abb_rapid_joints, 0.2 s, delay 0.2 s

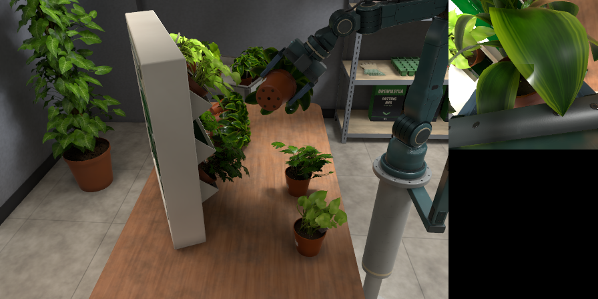R joints -27 -8 106 22 40 109, 412 113 491, 67 2 -74, -72 24 -65, 95. Camera 428 1042 878, 13 -84 -53, -99 -12 -5
MoveAbsJ [-26.9,-8.2,106.3,22.2,40.4,109.4], vmax, fine, tool0;
g_MoveTo 95.0;

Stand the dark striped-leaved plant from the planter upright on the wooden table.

MoveAbsJ [-19.9,-9.5,111.4,28.0,39.1,104.9], vmax, fine, tool0;
g_MoveTo 87.2;
